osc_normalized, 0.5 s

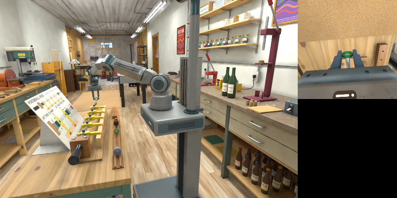R 480 -530 104, 0 0 -100, -100 7 0, 29. Base. Camera 408 988 457, -25 -93 -25, -96 27 -3

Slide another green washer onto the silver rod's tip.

[0.011, 0.041, -0.162, 0.000, 0.000, 0.000, 1.00, 0.000, 0.000, 0.000]
